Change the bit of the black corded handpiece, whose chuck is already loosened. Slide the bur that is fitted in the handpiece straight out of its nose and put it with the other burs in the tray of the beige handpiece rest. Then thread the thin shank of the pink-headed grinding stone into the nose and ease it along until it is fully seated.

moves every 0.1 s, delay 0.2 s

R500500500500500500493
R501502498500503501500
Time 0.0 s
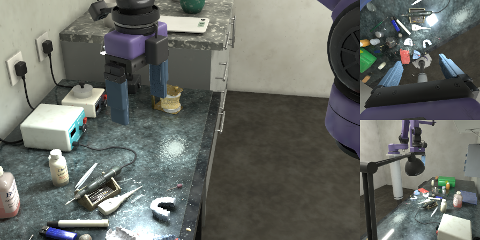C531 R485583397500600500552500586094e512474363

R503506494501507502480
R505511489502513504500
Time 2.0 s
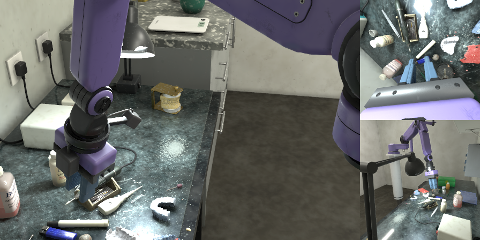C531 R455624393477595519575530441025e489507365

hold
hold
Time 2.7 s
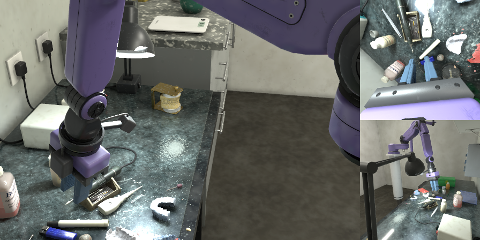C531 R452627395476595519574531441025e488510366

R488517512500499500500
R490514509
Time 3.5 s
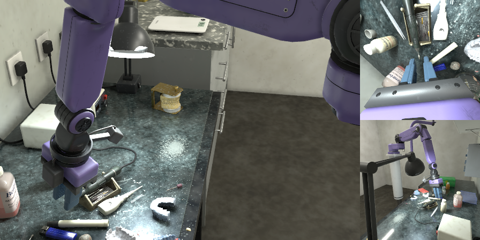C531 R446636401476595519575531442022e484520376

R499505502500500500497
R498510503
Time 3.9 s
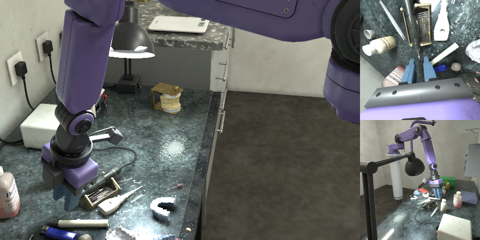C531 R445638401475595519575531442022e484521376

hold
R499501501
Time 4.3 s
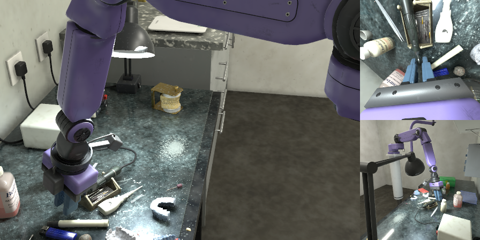C531 R445641402475595519575531442016e484526377

R500500500
hold
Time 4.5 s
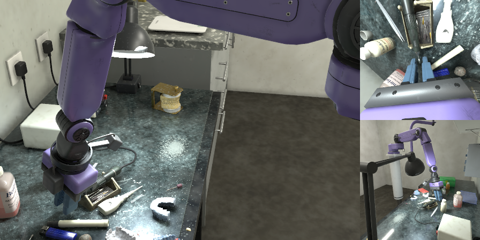C531 R445641402475595519575531442004e484526377

R500500500500500500500
hold
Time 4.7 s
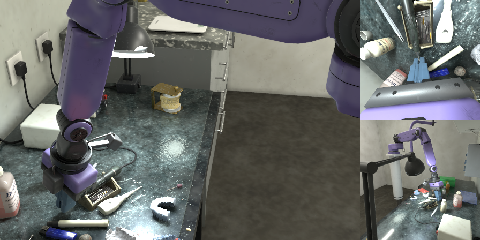C531 R445641402476595519575531441003e484526377

hold
R490500488
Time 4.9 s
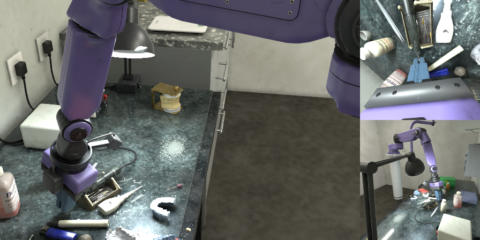C531 R445641402476595519575531441003e484526377

R482499478
R486499482
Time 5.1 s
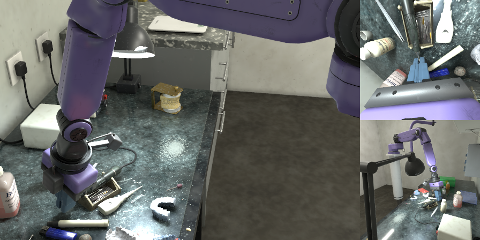C531 R444641402476595519575531441003e484526377

R496500494
hold
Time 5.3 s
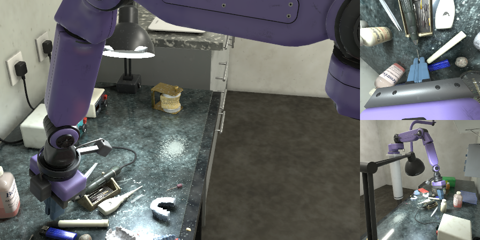C531 R440641396476595519575531442003e482526373

hold
R501494501
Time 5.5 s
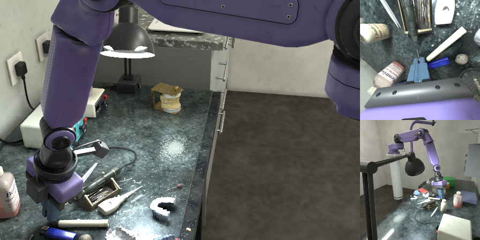C531 R440641396476595519575531441003e481526372

R504487503
R512485507498499501500
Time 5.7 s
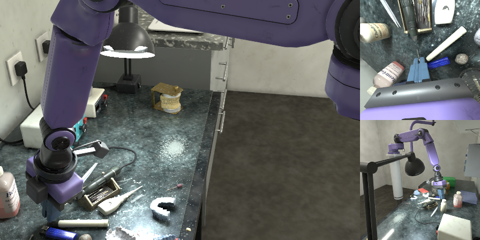C531 R440640396476595519575531441003e481526372

R521488512497497502500
R526493516496495503500
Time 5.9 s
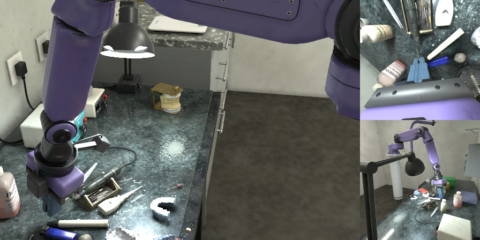C531 R441637396475595519575531442003e482523372

R528497517495495503500
R530499518495495503500
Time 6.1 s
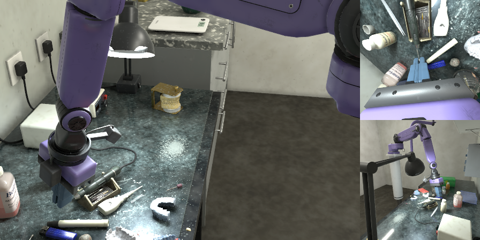C531 R446635400473595515576531443003e484519376

R529501517495495503500
R521507515496496503500
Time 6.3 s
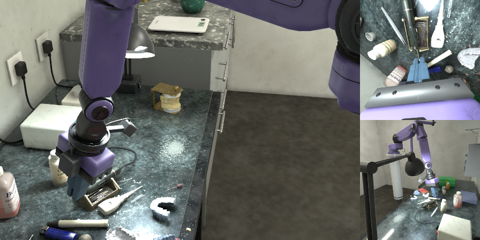C531 R452634404470595511577531445003e488517383

R512513511497497502500
R504514506499498501500
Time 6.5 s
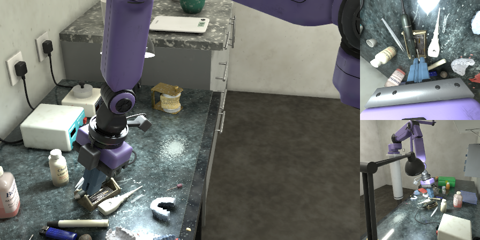C531 R458635408468594506579531446003e493517389

R498512503500499501510
R497507501500500500506
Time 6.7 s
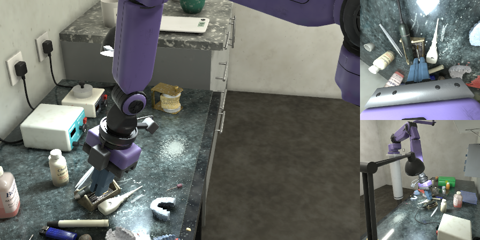C531 R460639410466594504580531448003e496521394

R499502500
hold
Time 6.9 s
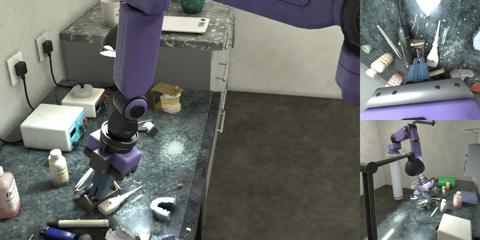C531 R460640410466594503580531448003e496523394

hold
hold
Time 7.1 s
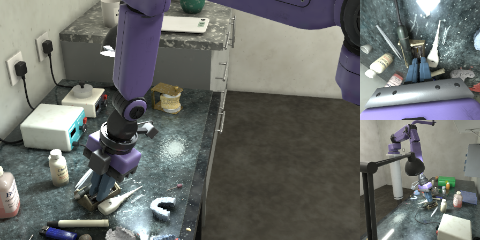C531 R459640410466594503580531448008e496523394

R502493500
R506485499501499500500
R513483498502492499500
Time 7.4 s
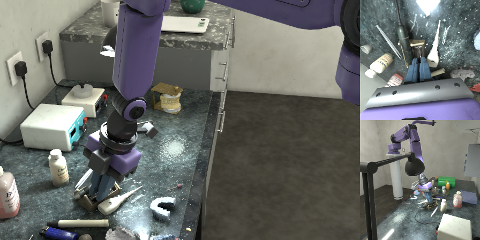C531 R459640410466594503580531448008e496523394

R518485496504484497505
R522489495507476496500
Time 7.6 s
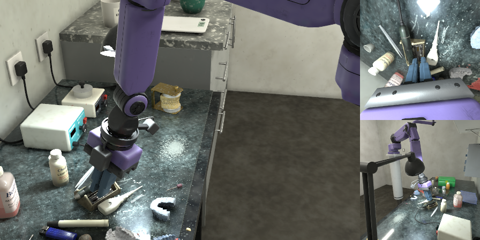C531 R461637410466594504580531448008e496520394

R524494494508471496508
R524498495507469496500
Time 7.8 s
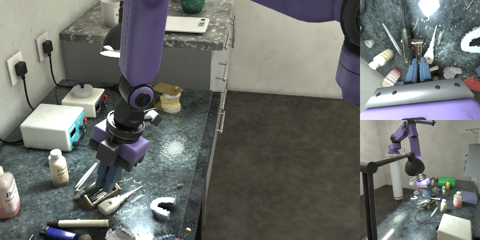C531 R464634409467595503586531459008e498515395

R523499496507468496503
R522499498507467496500
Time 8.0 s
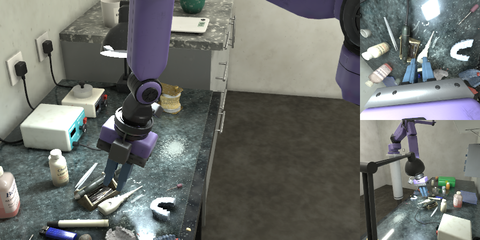C531 R470632408470595502593530480016e499512395

R521500500506468496500
R521500501504468497500
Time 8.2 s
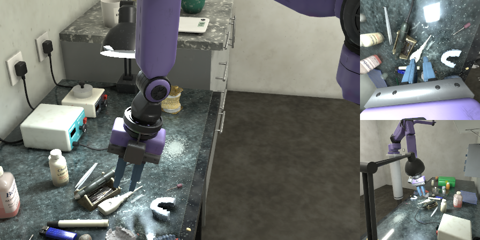C531 R475632407472596500596528505019e501511397

R520500502504467497504
R520500503504467497500
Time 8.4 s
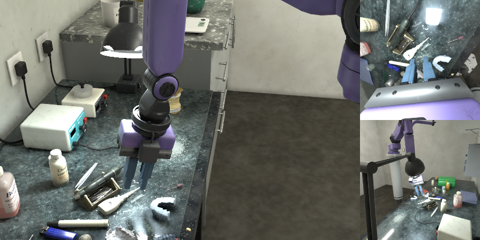C531 R479632407475597498592524530019e503510398

R518501504504468497500
R517501506504468498500
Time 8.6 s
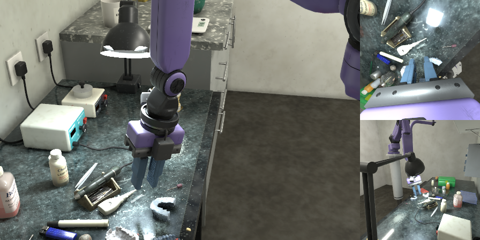C531 R485632408479598495579520558023e506510401

R516501508504468498500
R515502509505468498500
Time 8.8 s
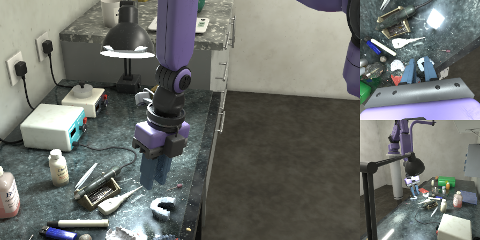C531 R488632408482598493567517572023e507510402

R515503510505468497500
R514503511504468497500
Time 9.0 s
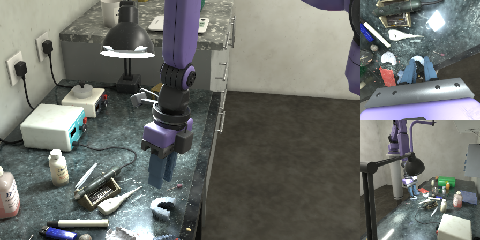C531 R492632410485599492548514587023e509510404

R513503513504467497500
R511504515505467497500
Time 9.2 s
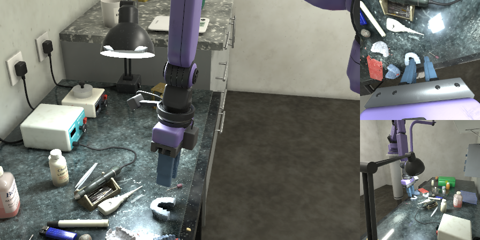C531 R495633412489599493525510596023e511510405

R510505515505469497500
R508505515504472497500
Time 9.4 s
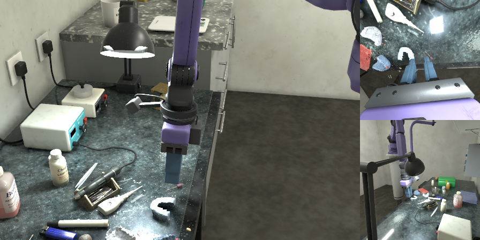C531 R498633416494600494495506600023e512512407

R507504513503475497500
R505503510503480498500
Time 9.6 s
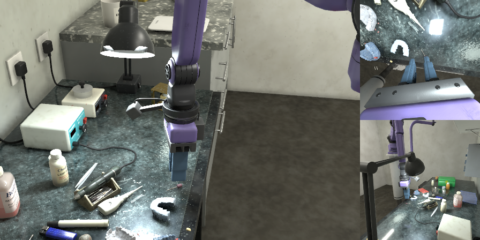C531 R500634419496600496477503597023e513512407

R503503507502486499500
R502501504501492499500
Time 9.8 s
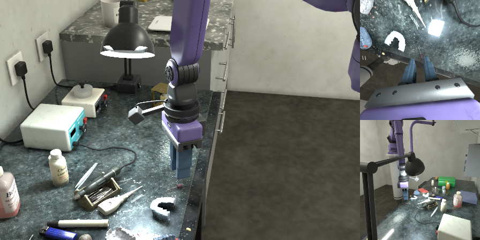C531 R501635422499600498459501591023e513513408

R501500501
hold
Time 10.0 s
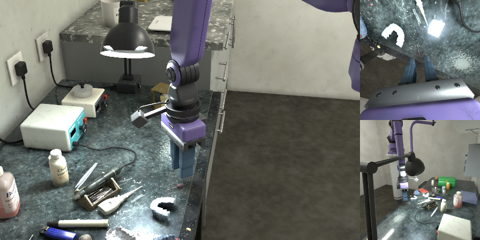C531 R502636424500600500448500585023e514514409

hold
R499505499500501500500
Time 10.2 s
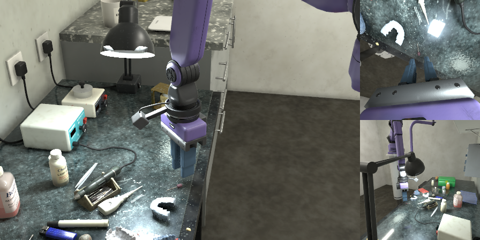C531 R502636424500600500447500585023e514514409

R499510499500502500497
R499513499500502500500
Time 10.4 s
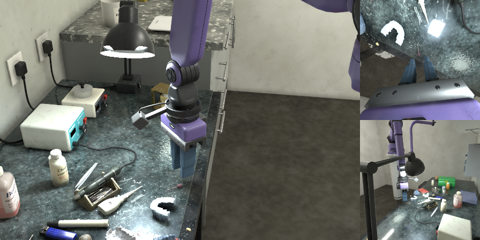C531 R502636424500600500447500585023e514514409

R499515498500502501500
R499514498500502501500
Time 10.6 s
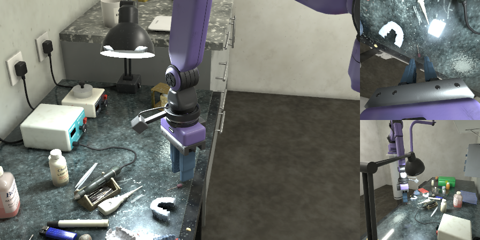C531 R502639423500600500448500586023e513516409

R499510499500502500500
hold
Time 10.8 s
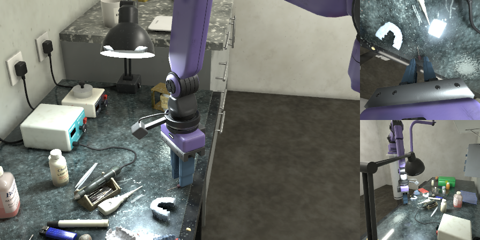C531 R502643423500600500450500587020e513521409

hold
hold
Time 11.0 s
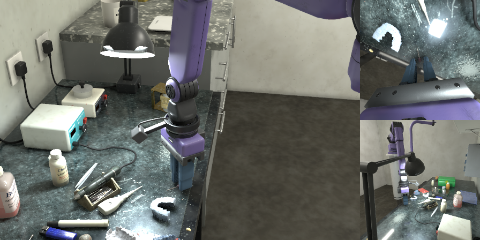C531 R501644423500600499451500587020e512522409

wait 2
R500501500
R499503500
R499504500
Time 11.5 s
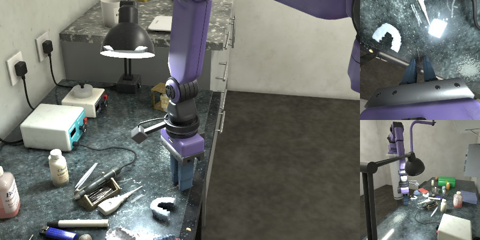C531 R501644423500600500451500587020e512522409

R500504500
R500503501
